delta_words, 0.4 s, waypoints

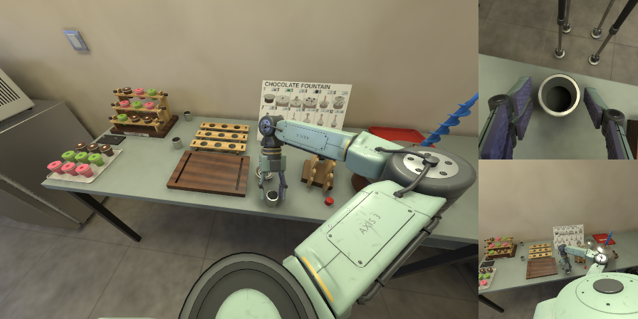R 120 505 320, 4 82 -57, -100 0 -7, 60. Base. Camera 551, 0 71 70, 100 0 0

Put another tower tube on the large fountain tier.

R down 2 near 1 tipaway 0 close 25 B500500500
